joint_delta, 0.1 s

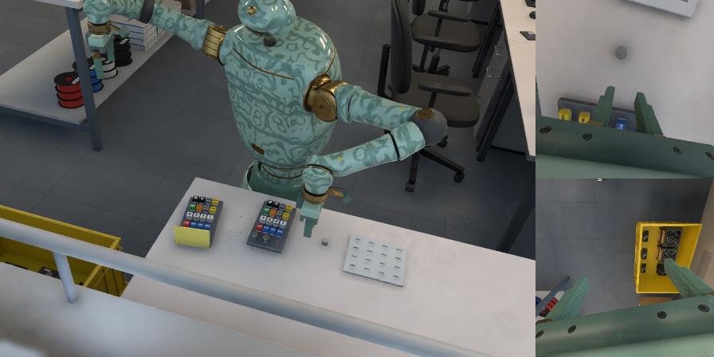R joints 132 80 -90 107 -137 146 -159, 443 -438 995, 0 0 -100, 76 65 0, 110. L joints 19 106 -20 135 111 -78 0, 361 390 804, 0 0 -100, 89 45 0, 31. Torso joints 177. Base. Camera 1208 928 1817, -59 -49 -65, -68 73 7

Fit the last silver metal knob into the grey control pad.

R499500500501500500501500 L602582304516451633399500 B500500500
